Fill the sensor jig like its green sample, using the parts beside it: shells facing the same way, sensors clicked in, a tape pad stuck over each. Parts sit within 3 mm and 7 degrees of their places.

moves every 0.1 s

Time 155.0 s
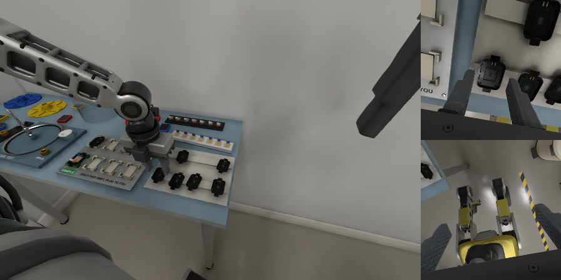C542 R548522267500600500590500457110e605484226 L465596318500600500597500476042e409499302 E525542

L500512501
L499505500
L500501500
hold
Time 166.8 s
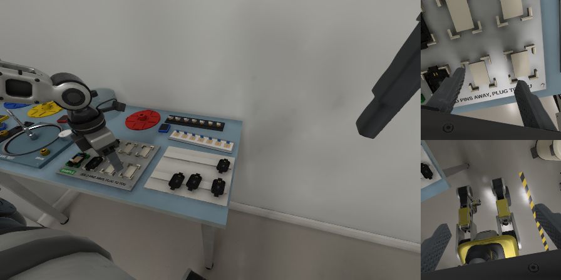C542 R548522267500600500590500457110e605484226 L434592324499600500571501429065e389503279 E525542

L540500491499529499500e499526521
L534501492499524499500e498533520
L531501493500521500500e499539520
L526500494500518500500e503527518
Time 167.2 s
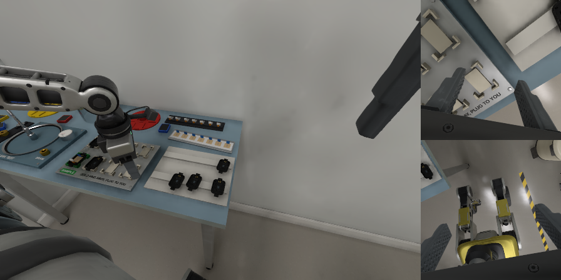C542 R548522267500600500590500457110e605484226 L450592320499600500538500407065e389518288 E525542

L520499496500515499500e510498515
L519499497501513499500
L520499496500513500500
L522500495500515500500
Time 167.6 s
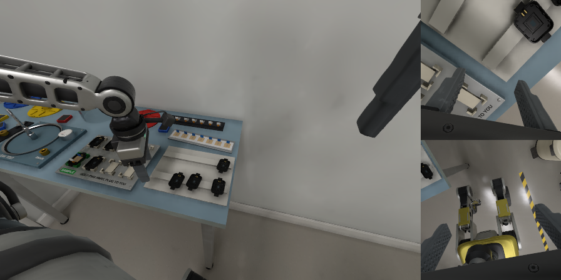C542 R548522267500600500590500457110e605484226 L458592318499600500519500402065e396511296 E525542

L531500493500522499500
L540500491500528499500
L539505491500527500500
L530508493500521500500
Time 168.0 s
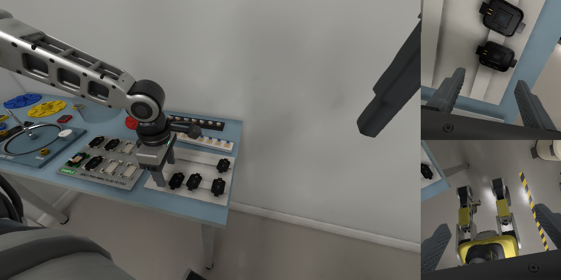C542 R548522267500600500590500457110e605484226 L474593314499600500479500402065e413501307 E525542

L516506496500512499500
L505502499
hold
hold
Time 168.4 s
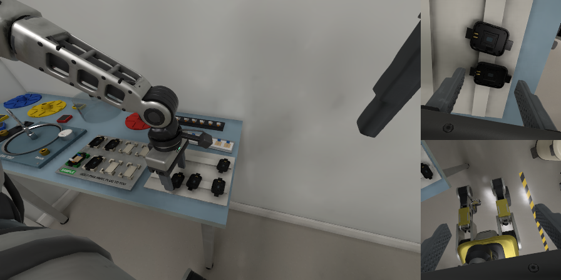C542 R548522267500600500590500457110e605484226 L479594313500600500469500405065e419500310 E525542

hold
hold
L500509500
L500516500
L500513500499500500500
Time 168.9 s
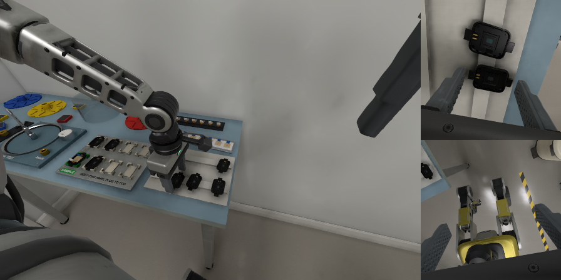C542 R548522267500600500590500457110e605484226 L479598313500600500469500405065e420501312 E525542

L500505500
L500501500
hold
L500500500500500500488
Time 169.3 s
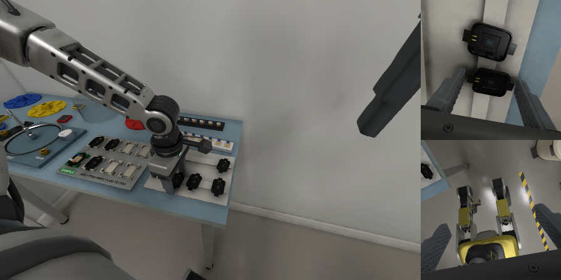C542 R548522267500600500590500457110e605484226 L479599313500600500469500405065e420502312 E525542

hold
hold
hold
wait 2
L500491500
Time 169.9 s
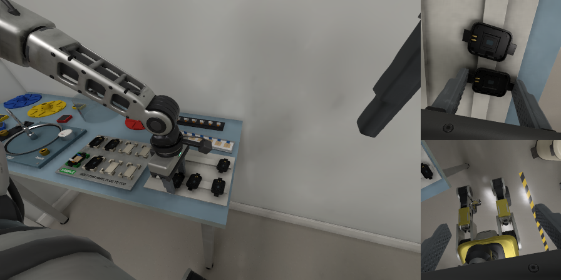C542 R548522267500600500590500457110e605484226 L479599313500600500469500405057e420502312 E525542

L497482501
L484482504
L469487507500498500500
L458493510500497500500
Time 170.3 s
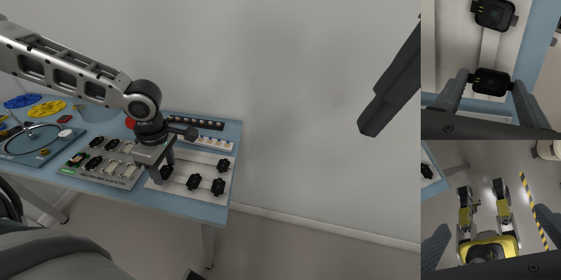C542 R548522267500600500590500457110e605484226 L469592315501600500471500404057e409502305 E525542

L455498511500497501500e449538467
L465501508e461539473
L475501506501499501500e475533479
L481501505e485519484
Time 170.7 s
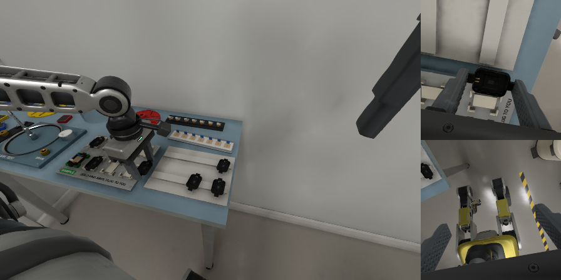C542 R548522267500600500590500457110e605484226 L456592318500600500473500404057e391519292 E525542

L483501504500499501500e493492487
L481501504e498474487
L477504505500498500500e499474485
L474510506e500479487
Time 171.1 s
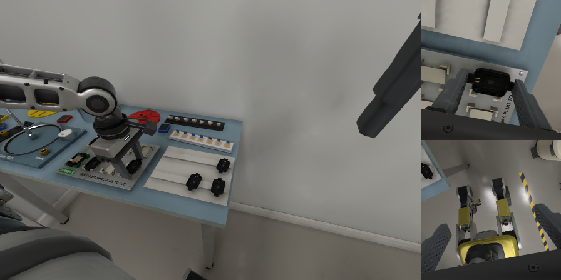C542 R548522267500600500590500457110e605484226 L446594321500600500475500403057e389512286 E525542

L479509505500498500500
L491504502
hold
hold
hold
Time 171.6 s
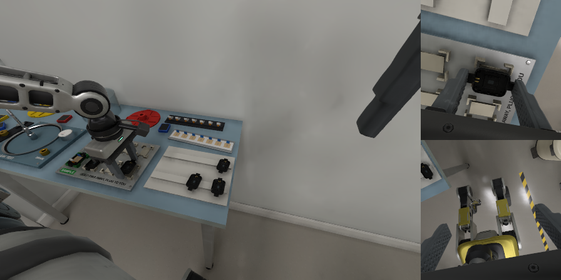C542 R548522267500600500590500457110e605484226 L442595322500600500476500403057e389509284 E525542

L500505500
L501510499
L501510499
L500506500500500500510
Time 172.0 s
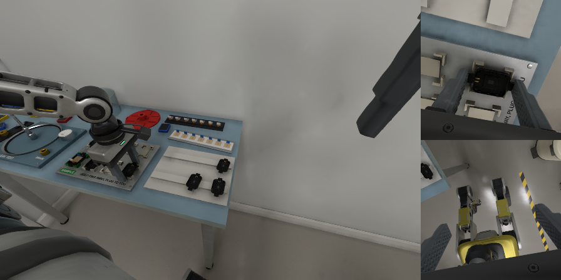C542 R548522267500600500590500457110e605484226 L443599321500600500476500403057e389511285 E525542

L500502500500500500508
L500501500
hold
hold
hold
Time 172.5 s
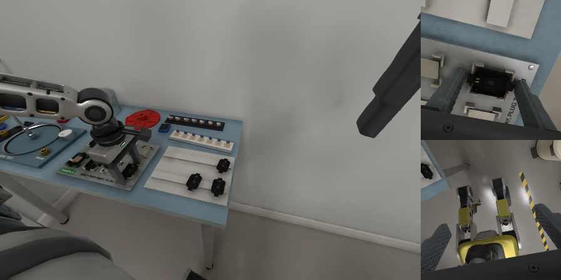C542 R548522267500600500590500457110e605484226 L443599321500600500476500403065e389512286 E525542

L500491500
L502483500500498500477
L516483497500487500500
L529488494499476500500
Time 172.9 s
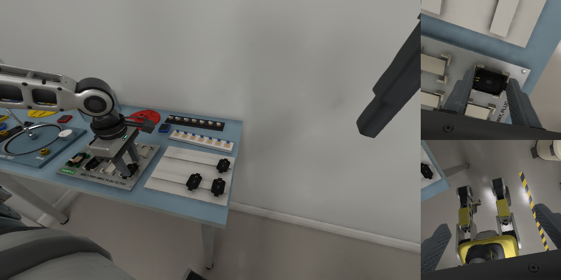C542 R548522267500600500590500457110e605484226 L448593321500600500489500401042e389511285 E525542

L528494495499475500500e503530519
L522498496500479500500e509503517
L521500496501481500500e518478518
L522500497500482500500e522472519
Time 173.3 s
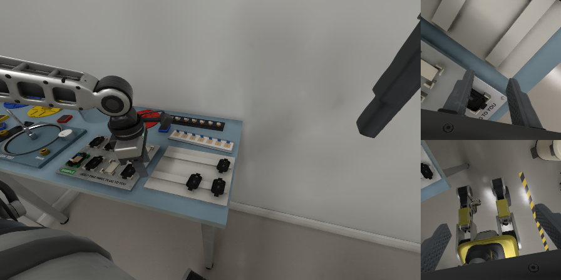C542 R548522267500600500590500457110e605484226 L458592319499600500522500402042e394513294 E525542

L523500496500481500500e523477519
L533499494500472499500e532477524
L544499492500462499500e547473530
L550500491500458500500e557475531
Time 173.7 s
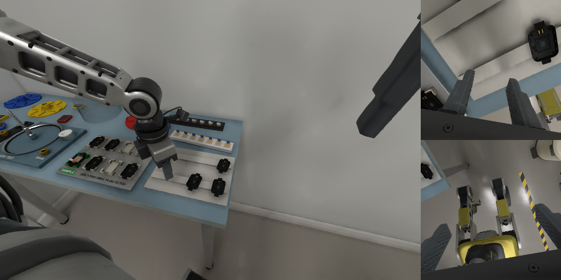C542 R548522267500600500590500457110e605484226 L474592315499600500563500423042e410501305 E525542

L550501491500458500500
L542504492500463499500e547491519
L531507494500472499500e532502515
L517505498500484499500e515505509
